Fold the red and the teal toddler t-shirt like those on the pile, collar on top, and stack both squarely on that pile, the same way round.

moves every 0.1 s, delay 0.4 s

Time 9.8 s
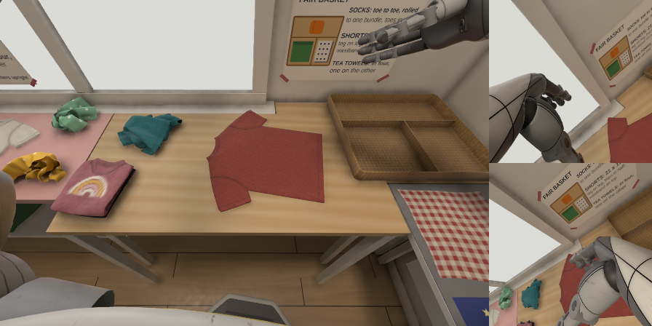C552 R553537347405530508525556579104t509490633i525612635m506613635r489613631e651533262 L491521385500600500486500401104t509510633i525388635m506387635r489387631e412509331 E509552

R504514525459525555500
R512518529458526557500
R520519533458528560500
R528518536459529562500e494518515
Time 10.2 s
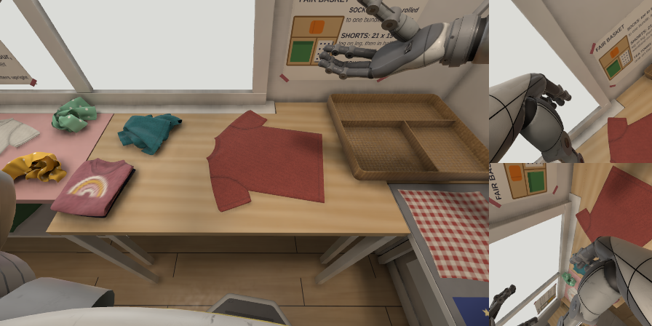C552 R544536357414469541484592536104t509490633i525612635m506613635r489613631e651538265 L491521385500600500486500401104t509510633i525388635m506387635r489387631e412509331 E509552

R533517538462530563500e492517518
R536517538465532563500
R535518534468533561500
R530522527470532557500
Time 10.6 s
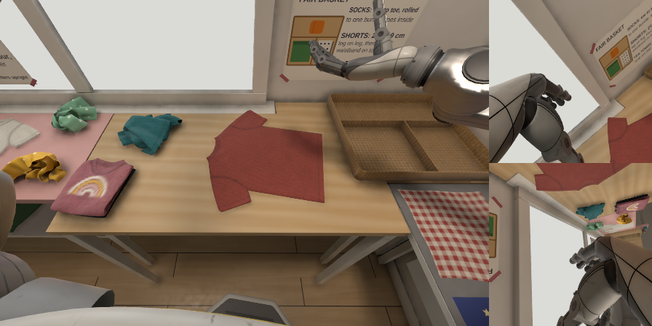C552 R554543373477463590419558503104t509490633i525612635m506613635r489613631e649545269 L491521385500600500486500401104t509510633i525388635m506387635r489387631e411509331 E509552

R523526519472531552500e484514525
R516528511474530546500e484510524
R509530503475529540500
R503532496476527535500
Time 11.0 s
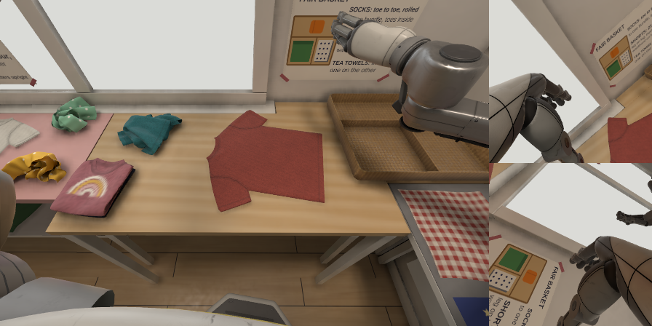C552 R571554389532522592409480537104t509490633i525612635m506613635r489613631e645552277 L491521385500600500486500401104t509510633i525388635m506387635r489387631e412509331 E509552

R497531491477524530500
R494529488479522525500
R492525485480520520500
R491520484482517516500
